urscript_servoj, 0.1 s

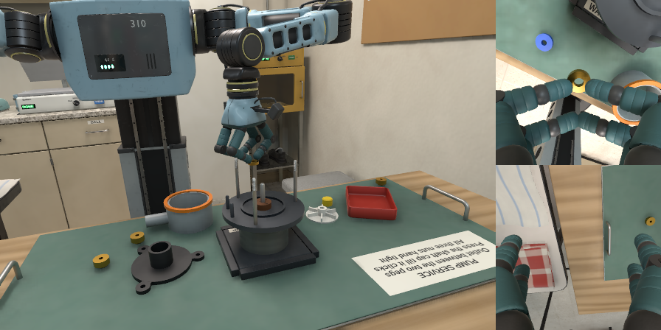R joints 111 54 -102 103 -77 93 138, 470 -234 243, 0 0 -100, 0 100 0, 112, tips 19 -66 131, 19 66 131, -19 66 131, -19 -66 131. L joints 96 70 -106 131 -96 80 8, 364 239 113, 1 0 -100, 60 -80 0, 10, tips 18 13 109, 19 -13 109, -19 -6 108, -19 6 108. Torso joints 745. Base. Camera 966 146 322, -93 15 -33, 17 98 -4
servoj([1.9434, 0.9368, -1.7810, 1.7905, -1.3379, 1.6148, 2.4062]) # right
rq_move(0) # right
set_thumb([0.019, -0.066, 0.131]) # right
set_index([0.019, 0.066, 0.131]) # right
set_middle([-0.019, 0.066, 0.131]) # right
set_ring([-0.019, -0.066, 0.131]) # right
servoj([1.6733, 1.2277, -1.8550, 2.2825, -1.6783, 1.4040, 0.1319]) # left
rq_move(233) # left
set_thumb([0.018, 0.013, 0.109]) # left
set_index([0.019, -0.013, 0.109]) # left
set_middle([-0.019, -0.006, 0.108]) # left
set_ring([-0.019, 0.006, 0.108]) # left
set_torso([0.745])
set_base([0.000, 0.000, 0.0000])

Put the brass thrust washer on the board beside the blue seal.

servoj([1.9438, 0.9373, -1.7810, 1.7919, -1.3385, 1.6146, 2.4071]) # right
servoj([1.5483, 1.2406, -1.9356, 2.3080, -1.8488, 1.2922, 0.1801]) # left
rq_move(255) # left
set_thumb([0.018, 0.009, 0.107]) # left
set_index([0.019, -0.007, 0.105]) # left
set_middle([-0.019, -0.002, 0.105]) # left
set_ring([-0.019, 0.002, 0.105]) # left
set_base([0.000, 0.000, 0.0004])
